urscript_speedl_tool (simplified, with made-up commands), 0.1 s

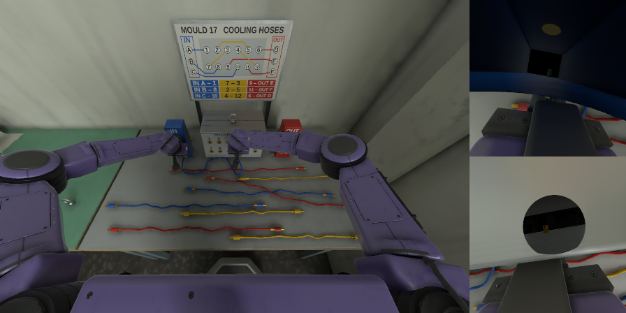R 16 624 510, -1 92 40, 100 0 1, 15. L -265 634 510, 0 90 43, 100 0 0, 15. Base. Head 0 52. Camera 1538, 0 79 62, 100 0 0

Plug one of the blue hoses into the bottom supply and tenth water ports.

right: speedl(in_tool([0.000, 0.000, 0.000, 0.00, 0.00, 0.00]), a=5)
right: rq_move(170)
left: speedl(in_tool([0.000, 0.000, 0.000, 0.00, 0.00, 0.00]), a=5)
left: rq_move(170)
set_base([0.000, 0.000, 0.00])
set_head([0.00, 0.00])
